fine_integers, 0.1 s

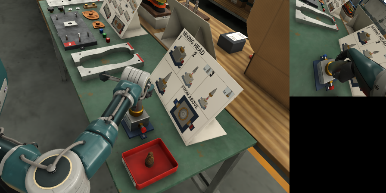R 553 -10 125, -1 0 -100, 45 90 0, 34, tips 15 22 124, 23 71 125, 5 71 125, -10 40 60, -21 40 54. Camera 421 -574 723, 20 69 -70, 98 -21 7
55270,-987,12456,-7164,-30511,2,3401,1532,2234,12430,2337,7136,12516,492,7133,12493,-971,3998,6012,-2114,3952,5415

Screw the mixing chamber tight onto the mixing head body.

55291,-902,12327,-12794,-28650,26,1919,1736,5243,11479,2240,5645,12219,593,5642,12046,-971,4098,5720,-2096,4000,5281
